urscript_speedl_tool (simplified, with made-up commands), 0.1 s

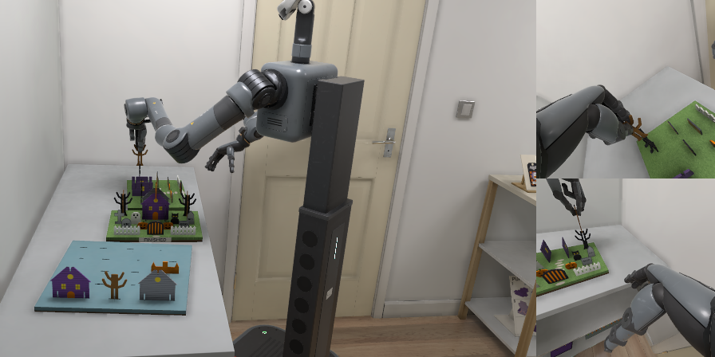R -139 687 2140, -19 85 -50, -86 10 50, 96, tips 17 -13 122, 29 106 123, 6 107 125, -18 107 121. L -449 597 2034, 0 100 9, 22 9 -97, 0, tips 16 -40 123, 24 -53 125, 6 -54 124, -14 -43 56. Base. Camera 764, 3 32 95, 100 -9 0

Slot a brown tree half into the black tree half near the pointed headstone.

right: speedl(in_tool([0.000, 0.000, 0.000, 0.00, 0.00, 0.00]), a=5)
right: rq_move(0)
right: set_thumb([0.000, 0.000, 0.000])
right: set_index([0.000, 0.000, 0.000])
right: set_middle([0.000, 0.000, 0.000])
right: set_ring([0.000, 0.000, 0.000])
left: speedl(in_tool([0.000, -0.001, 0.032, 0.00, 0.00, 0.00]), a=5)
left: rq_move(255)
left: set_thumb([0.000, 0.000, 0.000])
left: set_index([0.000, 0.000, 0.000])
left: set_middle([0.000, 0.000, 0.000])
left: set_ring([0.000, 0.000, 0.000])
set_base([0.000, 0.000, 0.00])
